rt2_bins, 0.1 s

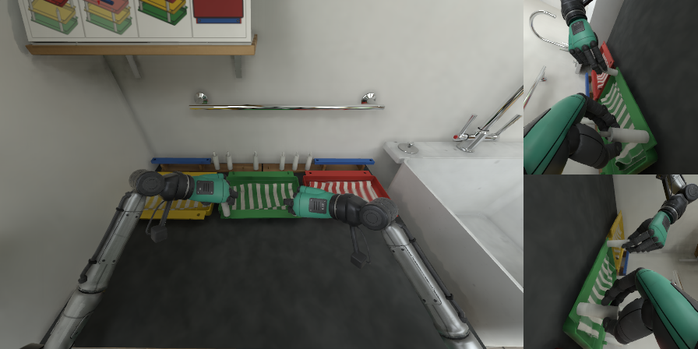R 490 -108 83, 70 6 -71, 1 100 9, 13, tips 9 32 124, 24 59 125, 6 62 126, -10 43 56, -22 42 51. L 499 111 91, 49 -9 -87, -2 99 -11, 10, tips 15 -32 124, 23 -60 126, 6 -54 123, -10 -43 56, -22 -42 51. Base. Head 0 33. Camera 166 0 511, 73 0 -68, 0 -100 0

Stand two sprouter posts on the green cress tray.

0 128 128 130 128 128 128 255 128 128 128 128 128 128 128 128 128 128 128 128 128 128 128 128 128 128 128 128 128 254 128 128 128 128 128 128 128 128 128 128 128 128 128 128 128 128 128 128 128 128
